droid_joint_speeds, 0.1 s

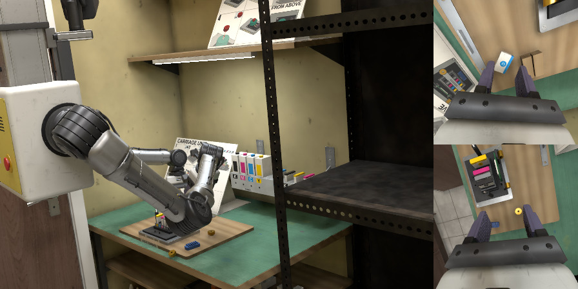R joints 40 3 -42 83 53 -85 138, 536 71 184, 1 57 -82, 100 -1 1, 62. L joints 54 29 -54 42 67 -84 -108, 623 351 73, -12 -15 -98, -91 41 4, 41. Torso joints 494. Base. Camera -376 -1344 678, 57 80 -20, 80 -59 -10

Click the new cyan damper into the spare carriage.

[0.00, 0.00, 0.00, 0.00, 0.00, 0.00, 0.00, 0.34, -0.01, -0.07, -0.07, -0.15, -0.06, 0.16, -0.70, 0.56, 0.000, 0.000, 0.000, 0.00]
